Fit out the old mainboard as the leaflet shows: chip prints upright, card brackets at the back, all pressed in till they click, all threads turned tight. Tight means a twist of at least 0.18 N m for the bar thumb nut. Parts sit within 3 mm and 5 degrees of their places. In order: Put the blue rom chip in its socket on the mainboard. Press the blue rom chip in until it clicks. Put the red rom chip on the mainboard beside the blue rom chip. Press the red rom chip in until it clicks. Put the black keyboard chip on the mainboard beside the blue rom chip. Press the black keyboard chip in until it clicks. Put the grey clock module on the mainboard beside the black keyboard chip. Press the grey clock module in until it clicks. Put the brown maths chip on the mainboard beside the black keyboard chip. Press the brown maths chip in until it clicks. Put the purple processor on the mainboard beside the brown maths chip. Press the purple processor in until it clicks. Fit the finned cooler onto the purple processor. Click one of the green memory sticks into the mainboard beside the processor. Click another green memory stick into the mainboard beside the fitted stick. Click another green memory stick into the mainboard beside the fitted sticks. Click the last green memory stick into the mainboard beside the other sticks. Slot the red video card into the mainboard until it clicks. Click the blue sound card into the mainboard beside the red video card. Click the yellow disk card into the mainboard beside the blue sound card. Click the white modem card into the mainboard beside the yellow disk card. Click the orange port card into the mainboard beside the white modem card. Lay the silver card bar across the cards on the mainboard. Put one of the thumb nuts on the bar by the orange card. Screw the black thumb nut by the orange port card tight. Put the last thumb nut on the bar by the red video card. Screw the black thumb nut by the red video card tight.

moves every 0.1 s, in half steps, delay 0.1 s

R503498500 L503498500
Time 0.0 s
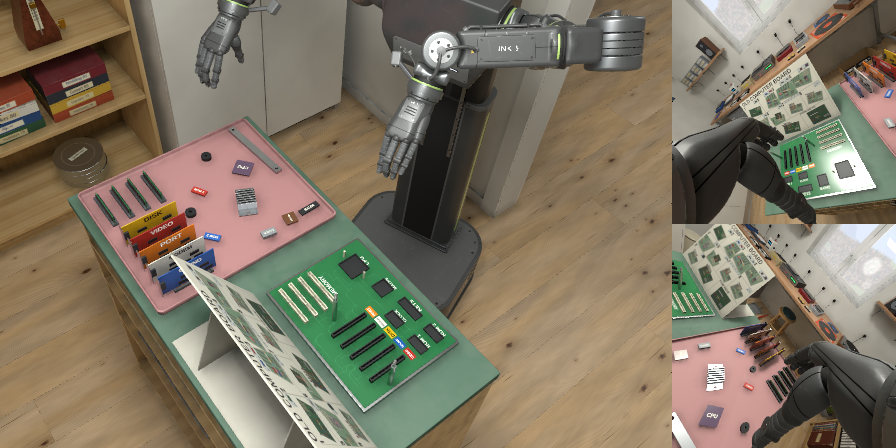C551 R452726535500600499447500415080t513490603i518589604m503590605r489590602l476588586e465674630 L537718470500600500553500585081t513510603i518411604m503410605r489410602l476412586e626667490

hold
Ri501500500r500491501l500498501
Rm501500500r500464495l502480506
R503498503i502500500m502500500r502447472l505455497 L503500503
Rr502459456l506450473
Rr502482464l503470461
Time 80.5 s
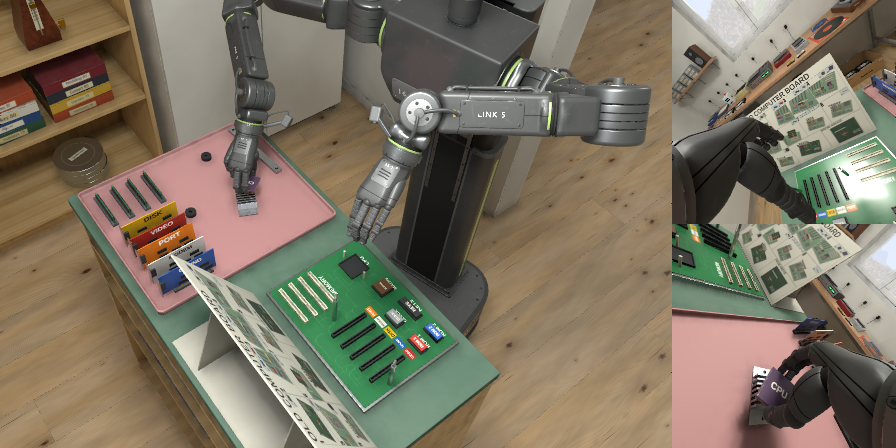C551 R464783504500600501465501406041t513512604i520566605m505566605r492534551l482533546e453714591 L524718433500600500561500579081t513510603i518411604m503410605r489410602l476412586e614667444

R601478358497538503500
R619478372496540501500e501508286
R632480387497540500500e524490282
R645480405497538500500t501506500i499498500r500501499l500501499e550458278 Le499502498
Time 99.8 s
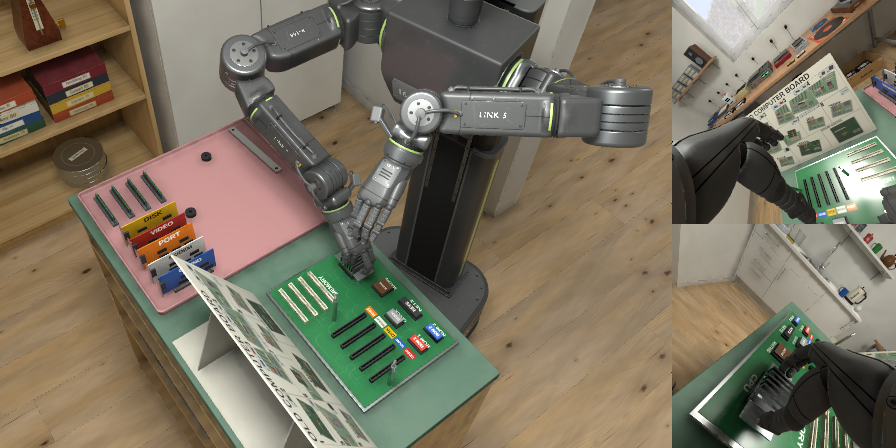C551 R523788461499600501564501423052t513506604i520571605m506571605r492534554l482533549e461716530 L524718433500600500561500579081t513510603i518411604m503410605r489410602l476412586e614667444

R460450522500504500500t499512500i500487500m500488500
R422458539500516500500t499512500i500488500m500489500
R389472555500528500500t500510500i500493500m500491500
R364490566500542500500t500503500i500496500m500496500
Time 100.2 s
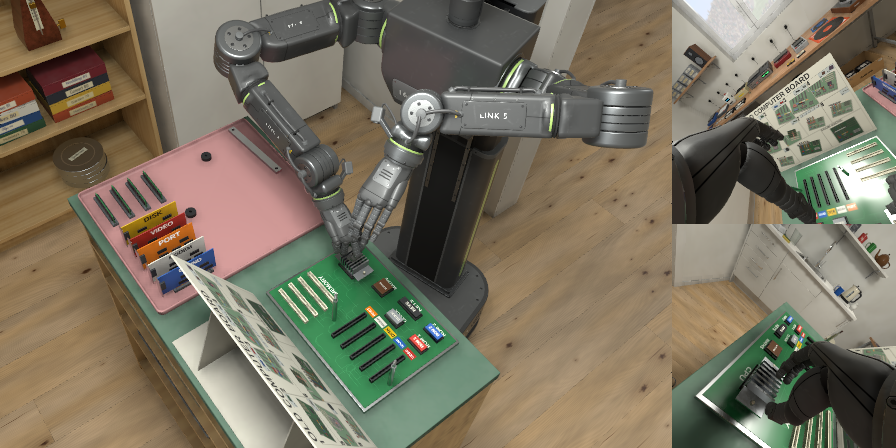C551 R513781465499600500559501419025t512520604i520557605m506558605r492534555l482533550e457711539 L524718433500600500561500579081t513510603i518411604m503410605r489410602l476412586e614667444

R354500573500550500500t500503500i500497500m500497500e459496635
R348504575500558500500t500500499i500500501m499500500e468498637
R348506575500564500500t502518495i499492498m499492497r500500499l501500499
R348506575500570500500t500501500i500499500m500499500r500500501l501500500
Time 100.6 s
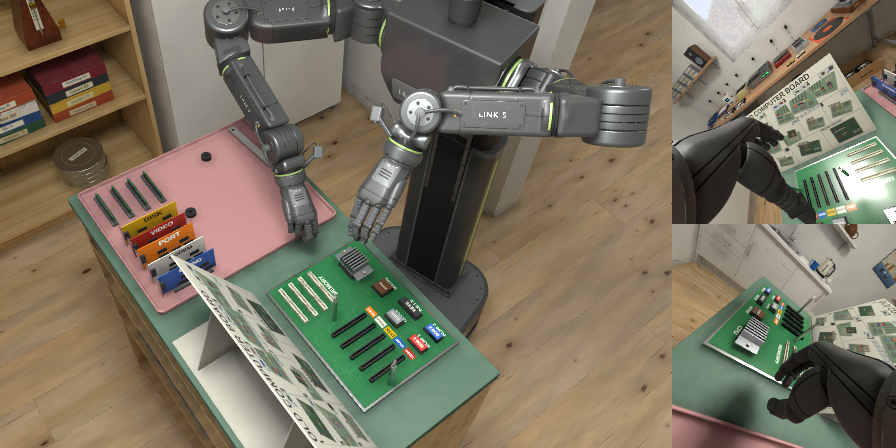C551 R490781476500600500533500406016t513526603i520554605m505554604r492534555l482533550e451711560 L524718433500600500561500579081t513510603i518411604m503410605r489410602l476412586e614667444

R348508575501574502500t500507499i500495499m500497500r500499500
R346506576501576502500t499494502i501503501m500503502r500500501
R345506575501578502500m500502501
R345506575500578500500
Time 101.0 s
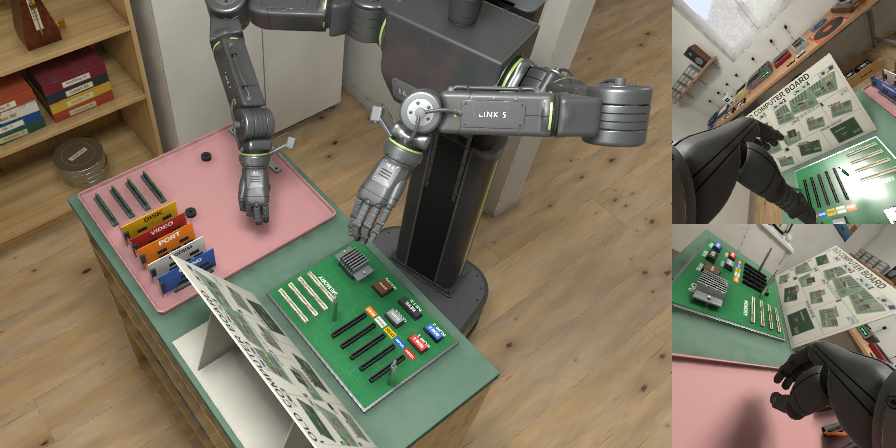C551 R466782487500600500494500400015t513526604i520553605m505554605r492534556l483533550e451713579 L524718433500600500561500579081t513510603i518411604m503410605r489410602l476412586e614667444

R345506575501578502500e512502572
R346506574500576503500
R346504574500574503500
R346506574500570503500
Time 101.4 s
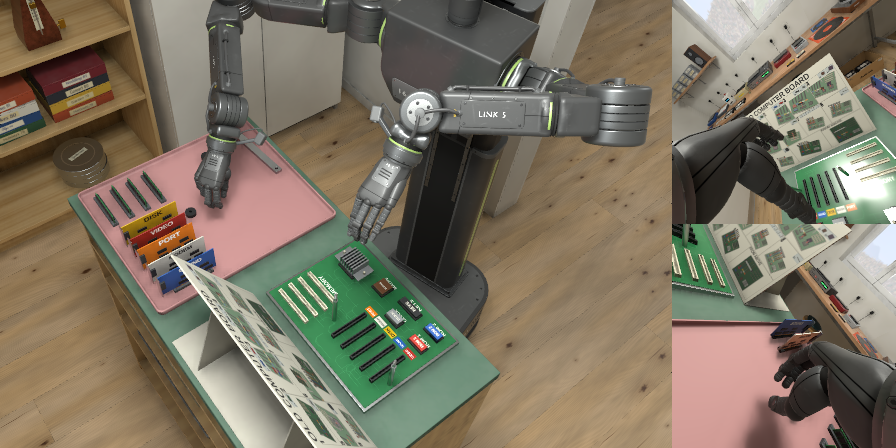C551 R442783498500600500455500411017t512524604i520554605m505554605r492534556l483533550e453714590 L524718433500600500561500579081t513510603i518411604m503410605r489410602l476412586e614667444

R345506575501564502500
R346506574501558502500
R352508571501550502500
R374514560500538503500e498500494
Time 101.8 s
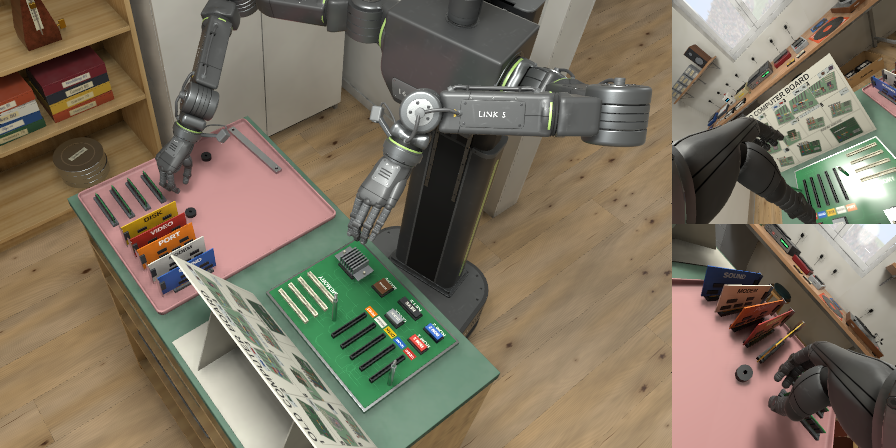C551 R418785509501600500429500429017t512524604i520554605m505554605r492534556l483533550e454715594 L524718433500600500561500579081t513510603i518411604m503410605r489410602l476412586e614667444

R402518549500526503500
R439514530500516503500
hold
hold
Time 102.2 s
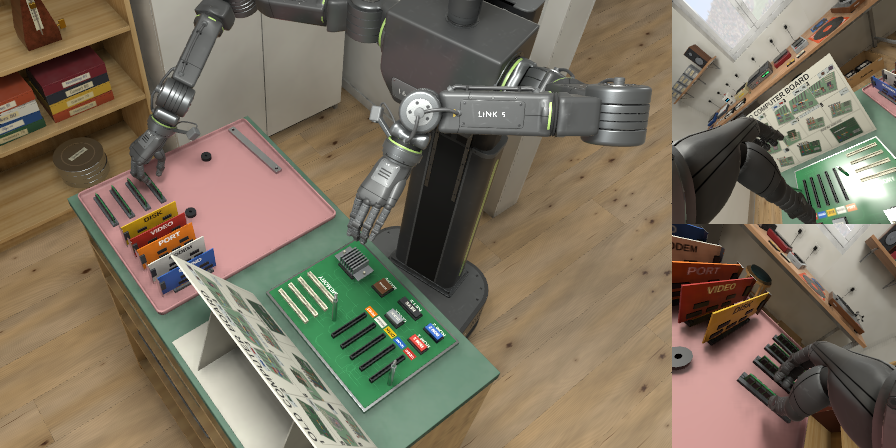C551 R405787515500600500421500438017t512524604i520554605m505554605r492534556l483533550e454715593 L524718433500600500561500579081t513510603i518411604m503410605r489410602l476412586e614667444

R498500501
hold
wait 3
R504496499
hold
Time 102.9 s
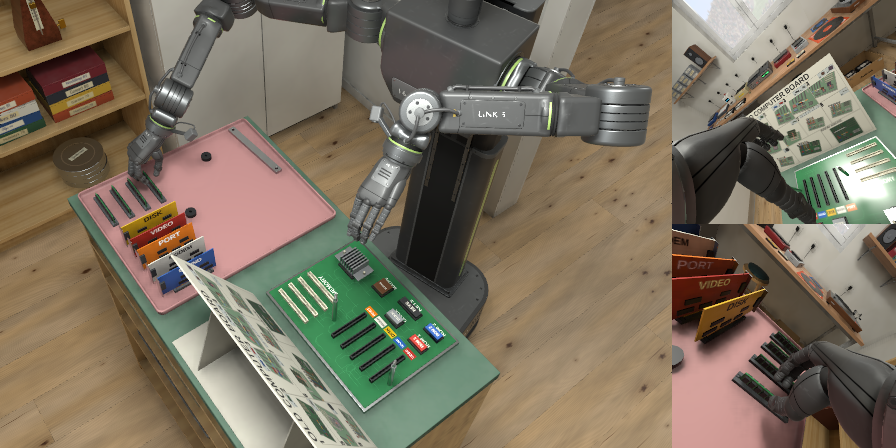C551 R404788515500600500421500439017t512524604i520554605m505554605r492534556l483533550e454715593 L524718433500600500561500579081t513510603i518411604m503410605r489410602l476412586e614667444

hold
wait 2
R504504502
R503510503
R503522503
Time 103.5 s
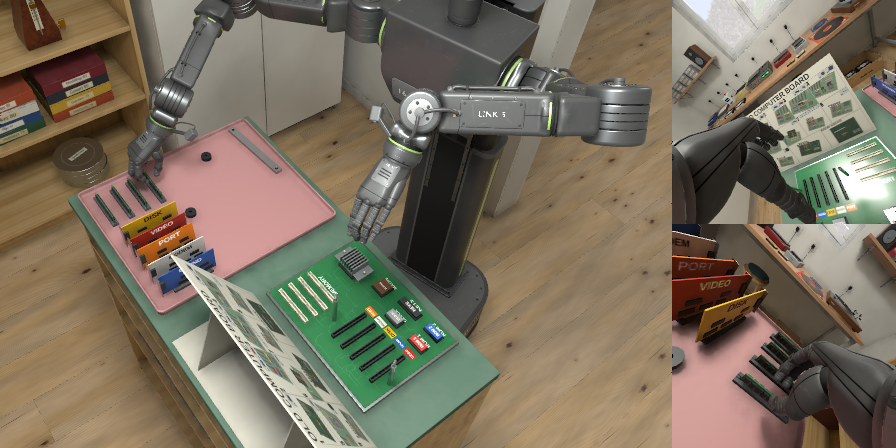C551 R405788515500600500421500439017t512524604i520554605m505554605r492534556l483533550e454715593 L524718433500600500561500579081t513510603i518411604m503410605r489410602l476412586e614667444

R501528502t500502500i500497500m500497500
R503530500t500505500i500494500m500495500
R503526500m500495500
R503516500t500504500i500494500m500495500
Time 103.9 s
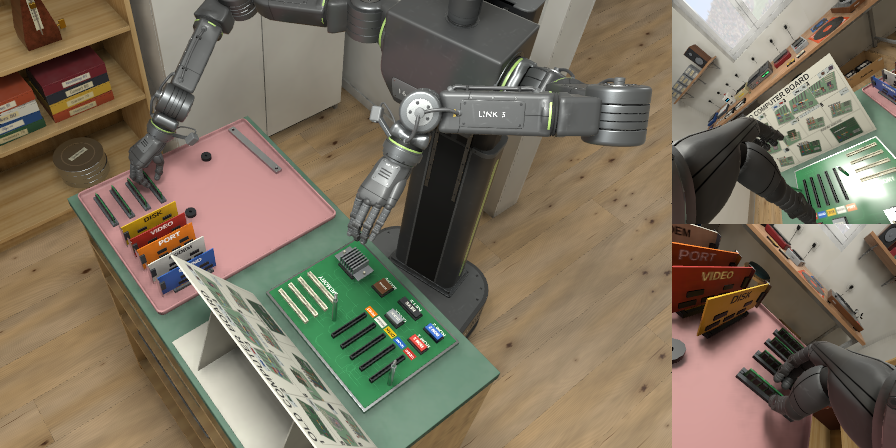C551 R405792515500600500421500439011t512527604i520550606m505551605r492534556l483533550e453716591 L524718433500600500561500579081t513510603i518411604m503410605r489410602l476412586e614667444

Rt500504500i500494500m500495500
Rt500504500i500494500m500495500
Rt500501500i499498499m500499500
Rt501505498i498496498m500498498r500500499l500500499
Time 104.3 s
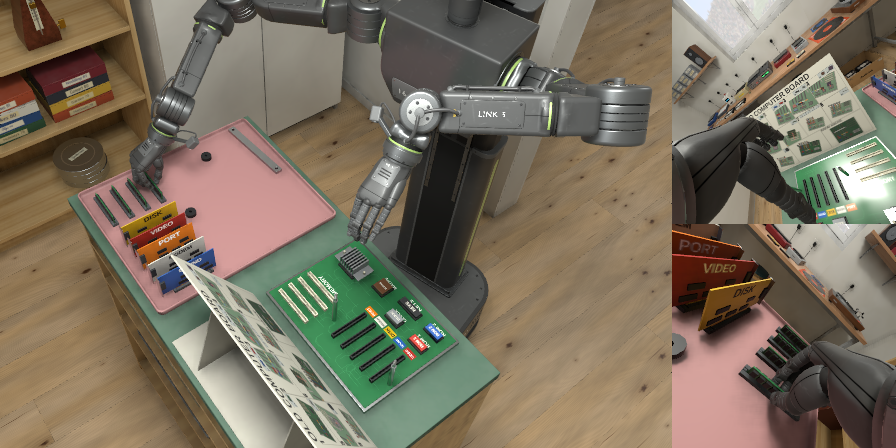C551 R405794515500600500421500439004t512529605i521546607m505546606r492534556l483533550e453717591 L524718433500600500561500579081t513510603i518411604m503410605r489410602l476412586e614667444

Rt501506498i498496498r500500497l500500498
Rt501507498i500498498
Rt501506498i500498499m500499500r500500498l500500498
Rr500500498l500500498
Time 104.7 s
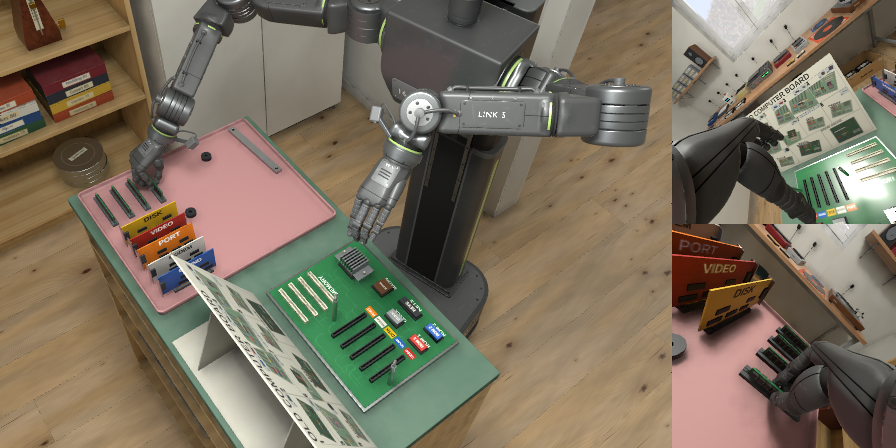C551 R405794515500600500421500439004t512529605i520545606m505546605r492534553l482533548e453717591 L524718433500600500561500579081t513510603i518411604m503410605r489410602l476412586e614667444

R504492502
R504484502
R504470502r500501499l500501499
R507460499
R525458492
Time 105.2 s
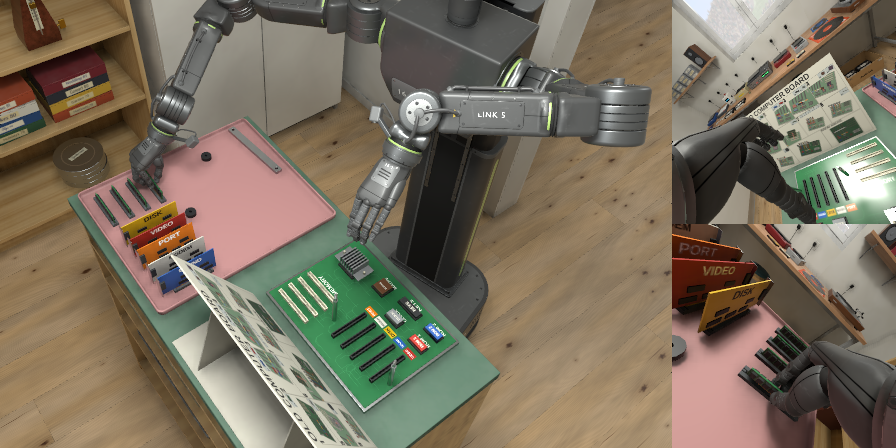C551 R405792515500600500421500439004t513529604i520544606m505546605r492534551l482534546e453716592 L524718433500600500561500579081t513510603i518411604m503410605r489410602l476412586e614667444

R548460479502500499500
R582472463
R612482449e494494484
R633490439502500499500
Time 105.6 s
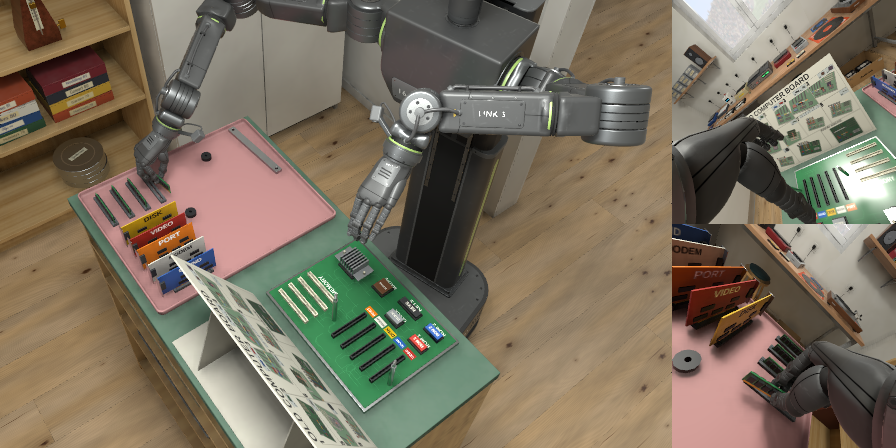C551 R412786512500600500421500439003t512529604i520544606m505546605r492535551l482534546e454715593 L524718433500600500561500579081t513510603i518411604m503410605r489410602l476412586e614667444

R643494436502500496500
R647498434
R648498432503500495500
R646500427e484506413
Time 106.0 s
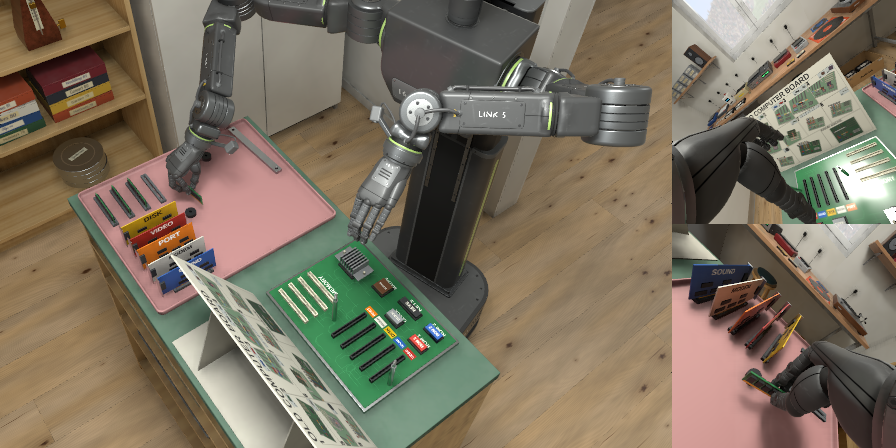C551 R434786502501600501421502439003t512529604i520544606m505546605r492535551l482534546e452715586 L524718433500600500561500579081t513510603i518411604m503410605r489410602l476412586e614667444

R642500423503498495500e487506394
R641500418e491504383
R639500415503498495500e498510371
R636498410i500500499r500500499e508498355
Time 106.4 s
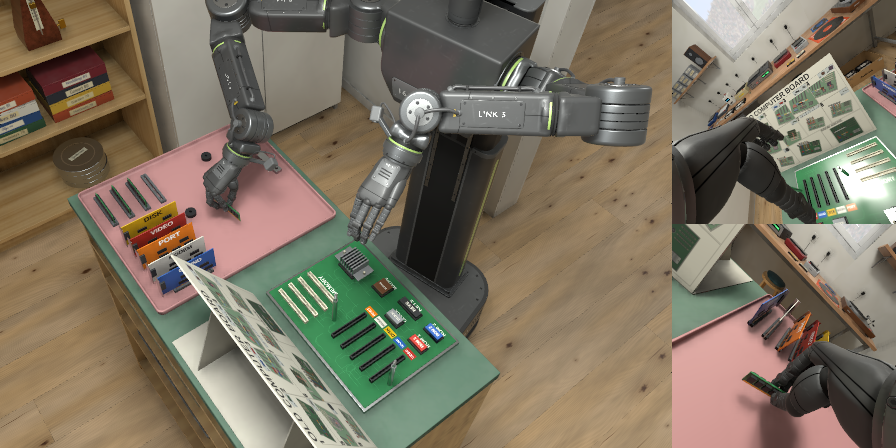C551 R456786490504600503421505439003t512529604i520544606m505546605r492535551l482534546e450716570 L524718433500600500561500579081t513510603i518411604m503410605r489410602l476412586e614667444

R632498405503500495500e522480337
R627498399e538454325 Le499502498
R620498394502500496500e557440322
R616498390503500497500e572450330
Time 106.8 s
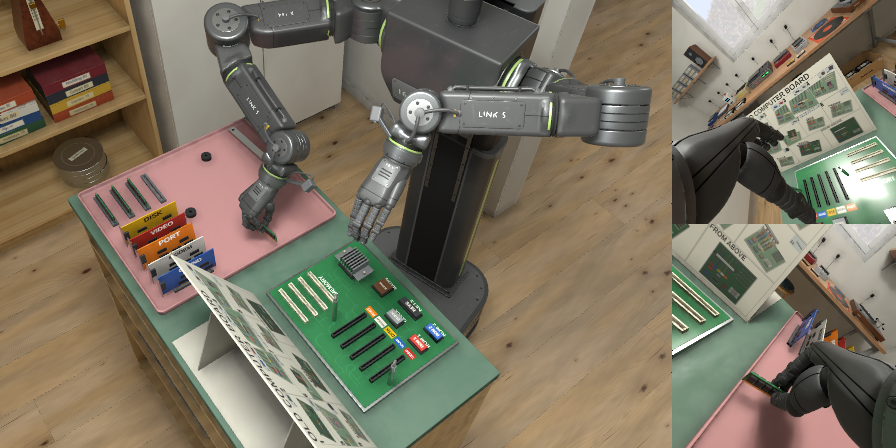C551 R476786475506600505421508439003t512529604i520544606m505546605r492535550l482534546e455711544 L524718433500600500561500579081t513510603i518411604m503410605r489410602l476412586e614667444

R612498388e584462344
R611498390502500499500e593474360
R606500394500500497500e594492377
R591504407
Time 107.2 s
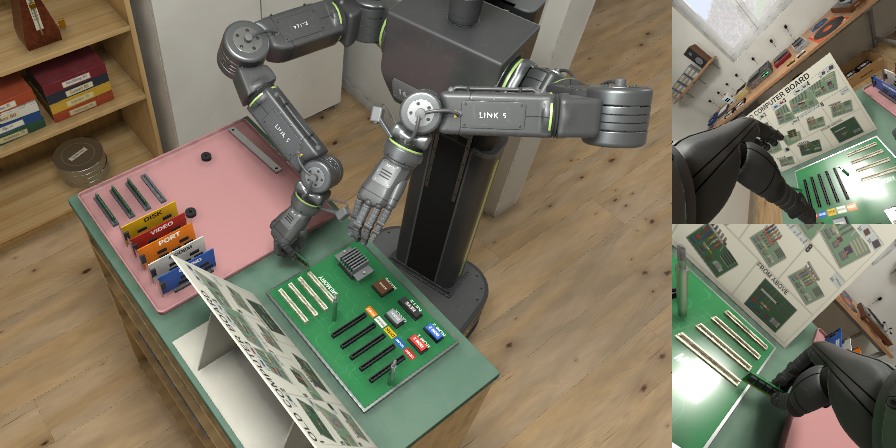C551 R494786458507600506421510439003t512529604i520544606m505546605r492535550l482534546e468706521 L524718433500600500561500579081t513510603i518411604m503410605r489410602l476412586e614667444

R574508427
R548508455
hold
Rt503506499i500500499
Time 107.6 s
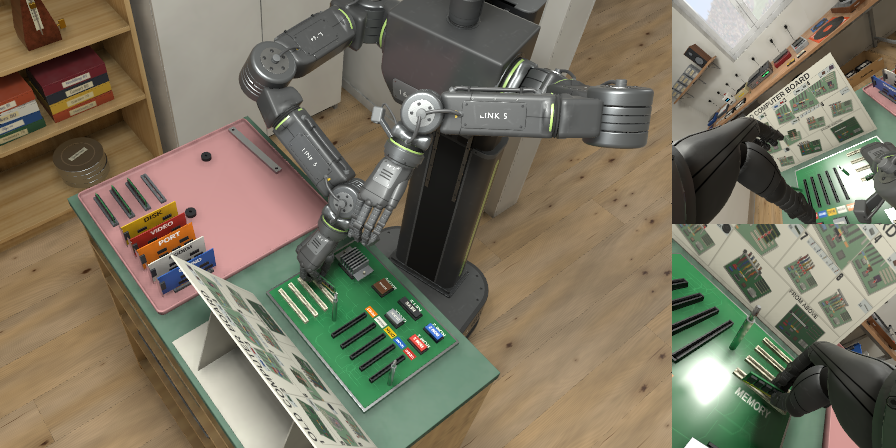C551 R505787446508599507421510439003t512529604i520544606m505546605r492535550l482534546e477709512 L524718433500600500561500579081t513510603i518411604m503410605r489410602l476412586e614667444

hold
hold
hold
hold
